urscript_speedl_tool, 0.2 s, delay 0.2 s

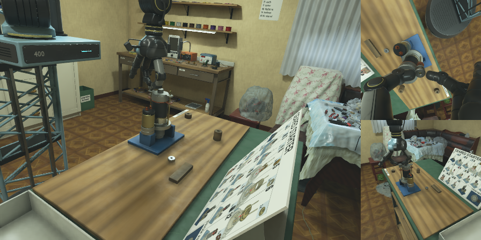R -86 204 792, 1 100 0, -52 0 86, 22, tips 0 -24 158, 30 124 157, 0 22 160, -30 122 159. Base. Camera 426, 4 38 92, 100 -10 0

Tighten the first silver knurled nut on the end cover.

speedl(in_tool([0.001, -0.001, 0.003, 0.01, -0.01, -0.75]), a=5)
rq_move(216)
set_thumb([0.000, 0.000, 0.000])
set_index([0.000, 0.000, 0.000])
set_middle([0.000, 0.000, 0.000])
set_ring([0.000, 0.000, 0.000])
set_base([0.000, 0.000, 0.00])
